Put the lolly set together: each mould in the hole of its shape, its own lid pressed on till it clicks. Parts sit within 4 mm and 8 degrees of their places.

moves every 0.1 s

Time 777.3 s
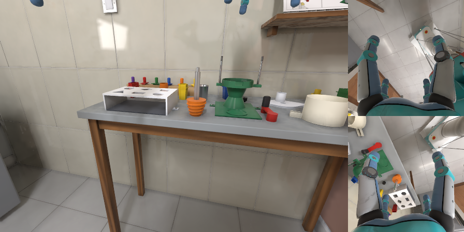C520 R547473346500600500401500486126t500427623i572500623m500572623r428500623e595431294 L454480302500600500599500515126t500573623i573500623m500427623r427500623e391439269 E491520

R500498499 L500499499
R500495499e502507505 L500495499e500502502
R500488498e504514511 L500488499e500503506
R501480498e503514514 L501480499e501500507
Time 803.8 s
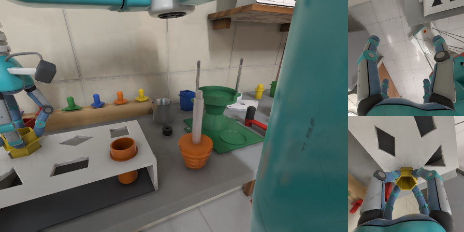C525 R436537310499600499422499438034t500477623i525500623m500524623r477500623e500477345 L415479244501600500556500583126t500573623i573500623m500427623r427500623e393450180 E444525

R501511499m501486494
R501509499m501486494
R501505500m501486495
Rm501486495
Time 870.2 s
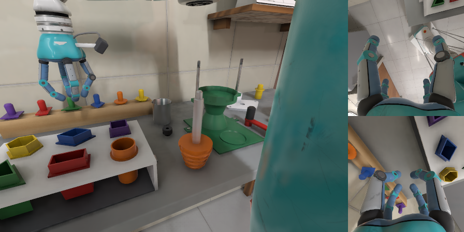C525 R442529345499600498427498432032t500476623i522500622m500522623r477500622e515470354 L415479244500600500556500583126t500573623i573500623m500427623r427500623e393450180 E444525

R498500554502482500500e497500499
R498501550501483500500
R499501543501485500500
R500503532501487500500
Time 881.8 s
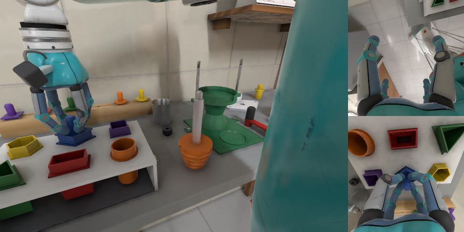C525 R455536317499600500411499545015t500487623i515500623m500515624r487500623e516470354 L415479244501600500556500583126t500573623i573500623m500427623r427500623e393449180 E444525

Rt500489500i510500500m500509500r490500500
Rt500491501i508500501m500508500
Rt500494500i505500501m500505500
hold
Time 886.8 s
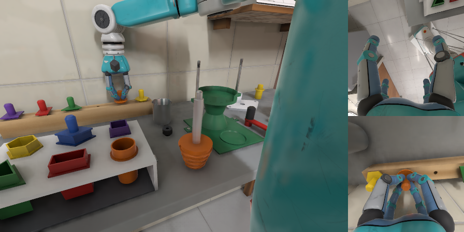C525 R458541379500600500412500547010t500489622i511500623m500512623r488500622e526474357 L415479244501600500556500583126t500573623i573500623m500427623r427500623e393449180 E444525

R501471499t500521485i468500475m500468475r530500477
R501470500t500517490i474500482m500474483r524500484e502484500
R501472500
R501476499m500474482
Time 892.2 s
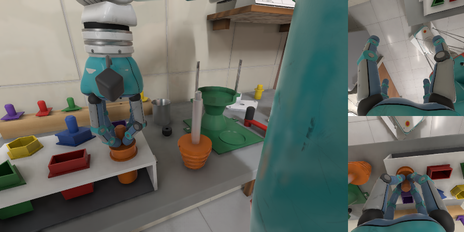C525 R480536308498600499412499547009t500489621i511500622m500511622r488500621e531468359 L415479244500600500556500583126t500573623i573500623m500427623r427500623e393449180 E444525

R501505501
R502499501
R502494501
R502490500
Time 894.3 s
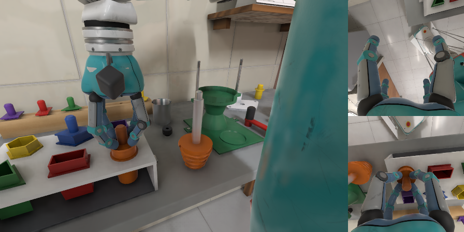C525 R480536308499600498412500547028t500479623i521500623m500520623r480500622e531468358 L415479244501600500556500583126t500573623i573500623m500427623r427500623e393449180 E444525

hold
R501497499i500500501
R501487499i499500500r498500500
R500476502t500498500i501500500m500502500r497500500
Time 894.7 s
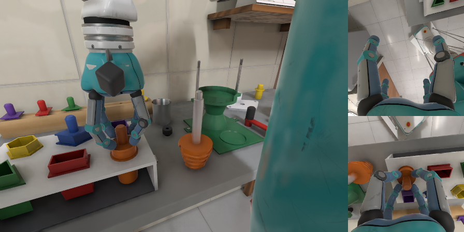C525 R480534308499600498412500547032t500477623i524500623m500523623r478500623e532467358 L415479244501600500556500583126t500573623i573500623m500427623r427500623e393449180 E444525

R499471512
R499473524
R498483538
R496492550501500499500
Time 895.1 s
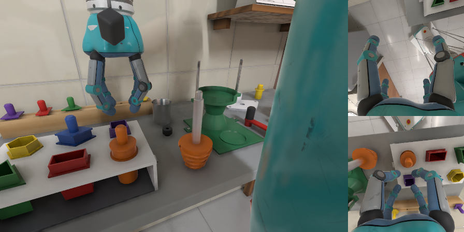C525 R480524318499600498412500547035t500476623i525500623m500524623r475500623e540461359 L415479244501600500556500583126t500573623i573500623m500427623r427500623e393449180 E444525

R495498555e523496501
R495500555e518496500
R496502556
R496504556
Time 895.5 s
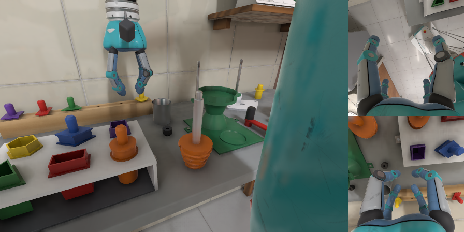C525 R478524342500600498412500547035t500476623i525500623m500524623r475500623e547460359 L415479244501600500556500583126t500573623i573500623m500427623r427500623e393449180 E444525

R496504555501499500500
R495504555
R496505554
R496506553
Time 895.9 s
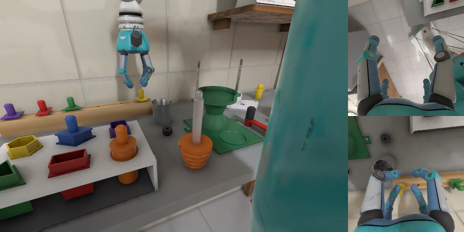C525 R476527366500600499411501546035t500476623i525500623m500524623r475500623e547463359 L415479244500600500556500583126t500573623i573500623m500427623r427500623e393449180 E444525

R496507548
R496506541502500500500
R498505530
R499504520
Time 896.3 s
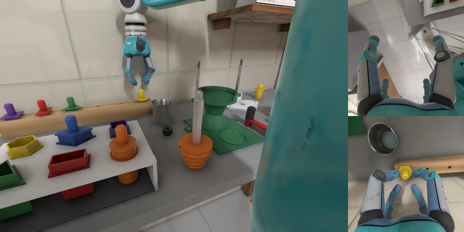C525 R475530382500600500411500546035t500476623i525500623m500524623r475500623e542466360 L415479244501600500556500583126t500573623i573500623m500427623r427500623e393449180 E444525

R500502509
hold
hold
hold
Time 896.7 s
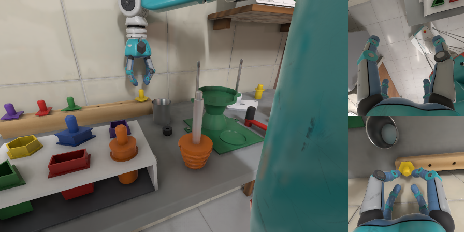C525 R474531386500600500411500546035t500476623i525500623m500524623r475500623e541467360 L415479244501600500556500583126t500573623i573500623m500427623r427500623e393449180 E444525

hold
R500506499
R500514497
R500519497e499506500
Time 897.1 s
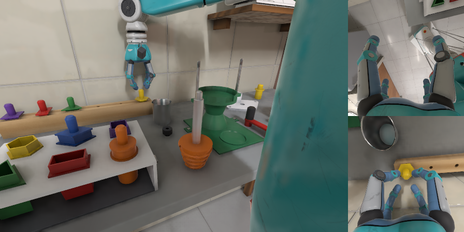C525 R474535385500600500411500546035t500476623i525500623m500524623r475500623e541469360 L415479244501600500556500583126t500573623i573500623m500427623r427500623e393449180 E444525

R501519499e498506500
R501516500e498507500
R501512500e499507500
R500505499e498501500
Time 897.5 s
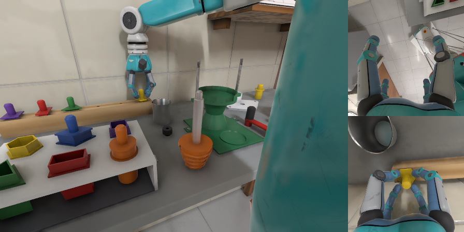C525 R474542385500600500411500546035t500476623i525500623m500524623r475500623e540471360 L415479244501600500556500583126t500573623i573500623m500427623r427500623e393449180 E444525

Re499501500
hold
Rt500503500i496500500m500497500r504500500
R501499500t500504500i495500500m500496500
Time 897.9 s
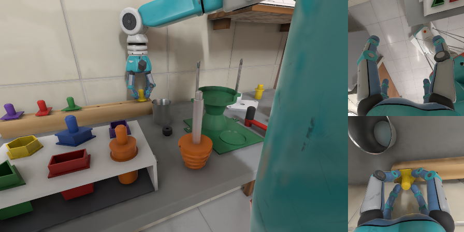C525 R474542385500600500411500546034t500476623i524500623m500524623r476500623e540472360 L415479244500600500556500583126t500573623i573500623m500427623r427500623e393449180 E444525

Rt500504500i495500500r504500500
Rt500504500i495500500m500496500r505500500
Rt500504500i495500500m500496500
Rt500504500i495500500m500496500r505500500
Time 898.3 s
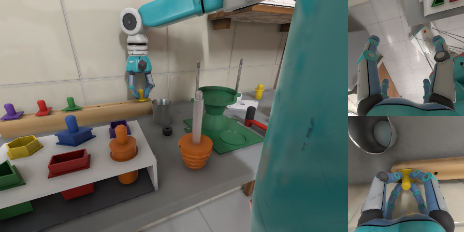C525 R474542385500600500411500546023t500482623i517500623m500519623r482500623e540472360 L415479244501600500556500583126t500573623i573500623m500427623r427500623e393449180 E444525

Rt500504500i495500500m500496500r505500500
Rt500504500i494500500m500496500r505500500
Rt500504500i494500500m500496500r505500500
Rt500504500i494500499m500496500r505500500
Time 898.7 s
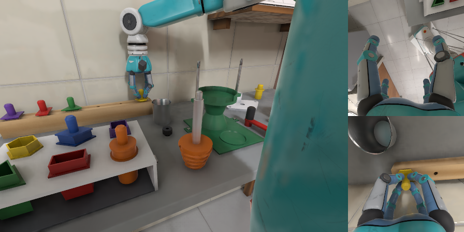C525 R474542385500600500411500546015t500486623i513500624m500515623r486500624e540472360 L415479244501600500556500583126t500573623i573500623m500427623r427500623e393449180 E444525

Rt500499500i499500499m500496500r500500499
Rt500504498i491500496m500494497r508500496
Rt500514492i477500486m500481488r522500487
Rt500523485i467500474m500470477r533500476
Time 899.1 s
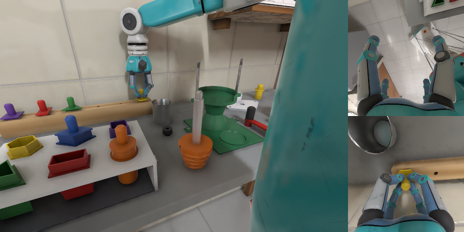C525 R474542385500600500411500546011t500488623i511500623m500512622r487500623e540472360 L415479244501600500556500583126t500573623i573500623m500427623r427500623e393449180 E444525

R501497500t500524483i464500470m500468474r535500472
R501488500i465500470
R500477500
R501471499
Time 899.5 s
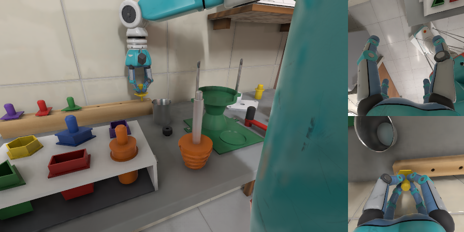C525 R474537385500600500411500546010t500489622i511500623m500512622r488500623e540470360 L415479244501600500556500583126t500573623i573500623m500427623r427500623e393449180 E444525

R501470499
R501473499
R500476499
R501485500
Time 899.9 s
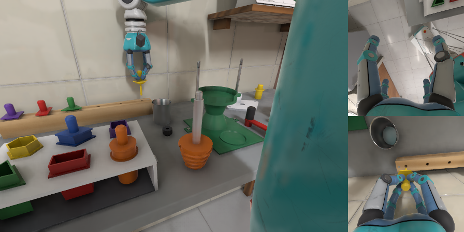C525 R474526385500600500411500546010t500489622i511500623m500512622r488500623e541465359 L415479244501600500556500583126t500573623i573500623m500427623r427500623e393449180 E444525

hold
hold
hold
R496496489500499500500
R491492478e497494499
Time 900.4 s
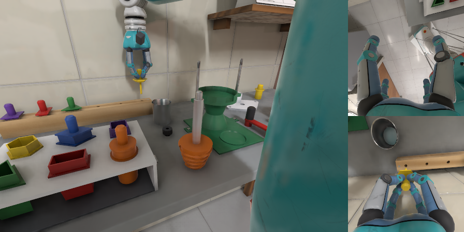C525 R474525384500600500411500546010t500489622i511500623m500512622r488500623e541465359 L415479244501600500556500583126t500573623i573500623m500427623r427500623e393449180 E444525

R485490467e492493499
R481489459e490493498
R478489453499499500500
R477490451
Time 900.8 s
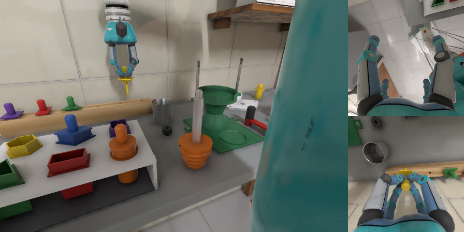C525 R467522370500600500411500545010t500489622i511500623m500512622r488500623e537462359 L415478244501600500556500583126t500573623i573500623m500427623r427500623e393449180 E444525

R477490451
R478491451
R478491451499499500500
R477491451
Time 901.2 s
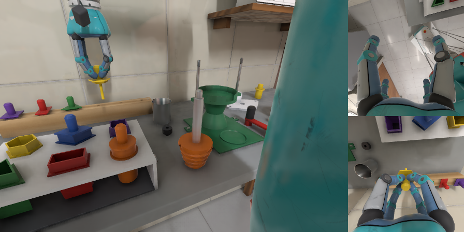C525 R455518347500600500410501544010t500489622i511500623m500512622r488500623e527461357 L415478244500600500556500583126t500573623i573500623m500427623r427500623e393449180 E444525

R477492451e470495490
R478494451500499501500e469494488
R478496452
R478499453499499500500
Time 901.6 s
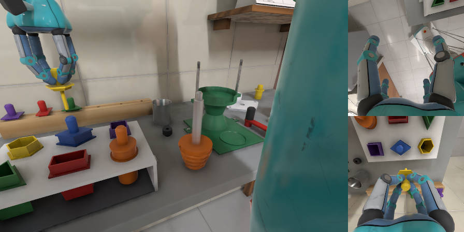C525 R445516326500600500410500543010t500489622i511500623m500512622r488500623e513460352 L415479244500600500556500583126t500573623i573500623m500427623r427500623e393449180 E444525

R480501457
R484504464
R489507475
R494508485
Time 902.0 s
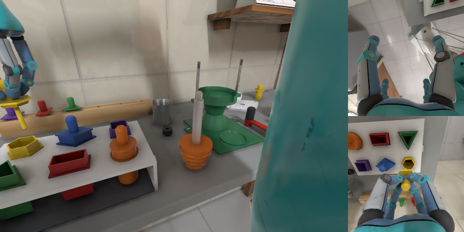C525 R437519311500600499410501543010t500489622i511500623m500512622r488500623e501462345 L415479244501600500556500583126t500573623i573500623m500427623r427500623e393449180 E444525

R498505494
R500501498
hold
hold
hold
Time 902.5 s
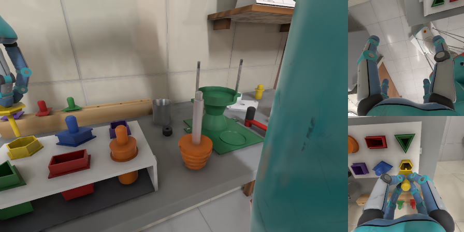C525 R436520309500600499410501543010t500489622i511500623m500512622r488500623e500463345 L415479244501600500556500583126t500573623i573500623m500427623r427500623e393449180 E444525

R500510500501499500500
R500522500501498500500
R500527500
R500526500
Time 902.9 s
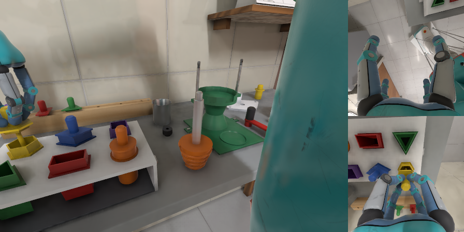C525 R436530310500600499409500541010t500489622i511500623m500512622r488500623e499467345 L415479244501600500556500583126t500573623i573500623m500427623r427500623e393449180 E444525

R500519500501500500500e498508499
R501512500i465499471r534499472e497503498
R501508500
R501507499i465499471r534499472
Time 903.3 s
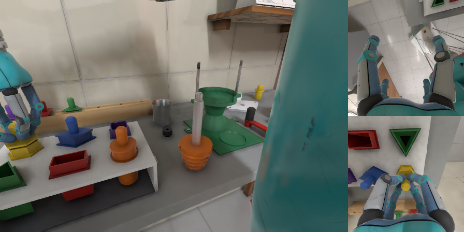C525 R436535310500600500409500541010t500489622i511500623m500512622r488500623e499470344 L415479244500600500556500583126t500573623i573500623m500427623r427500623e393449180 E444525

R501504499i465499471r534499472
Ri466499471r534499472
Ri466499471r534499472
Ri466499471r534499472
Ri466499471r534499472
Ri466499471r534499472
Ri466499471r534499472
Ri466499471r534499472
R501502500i466499471r534499472
R501505500i466499471r534499472
R501508500i466498471m500469475r534498472
R501511500i466498471r534498472
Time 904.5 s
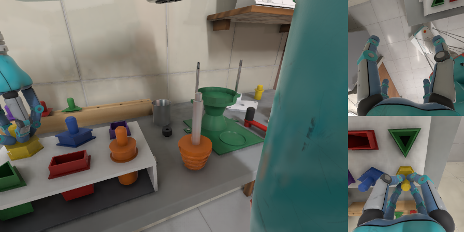C525 R436536310500600500409500541009t500489622i511500623m500512622r488500622e498471344 L415479244500600500556500583126t500573623i573500623m500427623r427500623e393450180 E444525

R501512500i466498472r534498473
R501512500i466500471
R501511500
R501506500
R501500500
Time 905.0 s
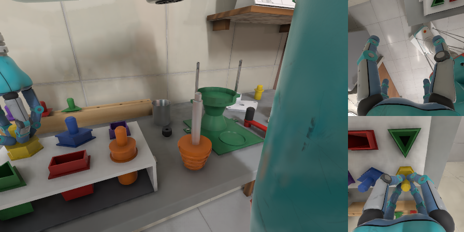C525 R436537310500600500409499541009t500489622i510500623m500512621r488500622e498471344 L415479244500600500556500583126t500573623i573500623m500427623r427500623e393450180 E444525

R501494500
R502490500
hold
R501495499
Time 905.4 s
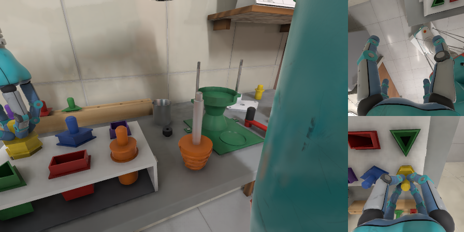C525 R436534310500600500409500541009t500489622i510500623m500512622r488500623e499470344 L415479244501600500556500583126t500573623i573500623m500427623r427500623e393449180 E444525

hold
hold
R501498500
hold
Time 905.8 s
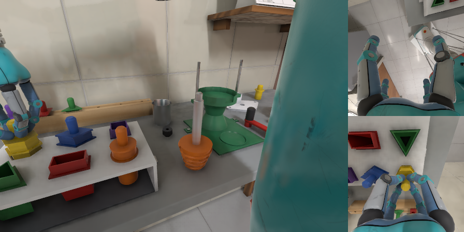C525 R436534310500600500409500541009t500489622i510500623m500512622r488500623e499470344 L415479244501600500556500583126t500573623i573500623m500427623r427500623e393450180 E444525

hold
R501502500
R501505500
R501505499
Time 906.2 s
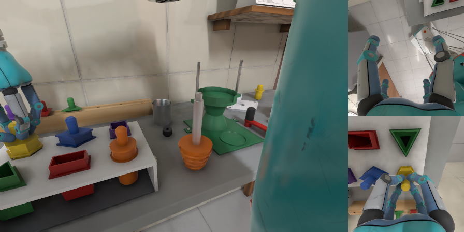C525 R436535310500600500409500541009t500489622i510500623m500512622r488500623e499470344 L415479244501600500556500583126t500573623i573500623m500427623r427500623e393450180 E444525

R501503500t500518489i472500480m500475483r528500481
R501501500t500506497i489500495m500490495r511500495
Rt500499500i501500500m500501500r499500500
Rt500498500i502500500m500502500r498500500
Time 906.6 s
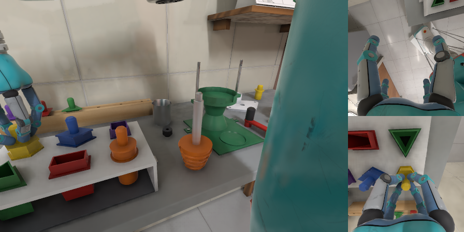C525 R436536310500600500409500541013t500487623i513500624m500514622r486500623e499471344 L415479244501600500556500583126t500573623i573500623m500427623r427500623e393450180 E444525

Rt500497499i502500499m500502499r497500499
Rt500496499i503500499m500503499r496500499
Rt500491500i511500499m500509500r492500500
Rt500493501i511500500m500509501
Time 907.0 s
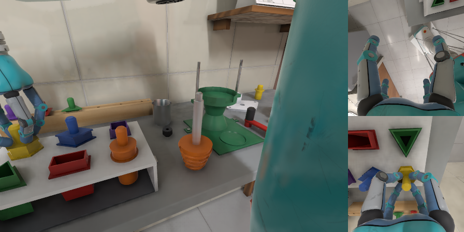C525 R436537310500600500409500541026t500480622i519500623m500519622r481500622e499471344 L415479244501600500556500583126t500573623i573500623m500427623r427500623e393450180 E444525

Ri507500500m500506501
Rt500498501m500502501
R500497499
R500488499
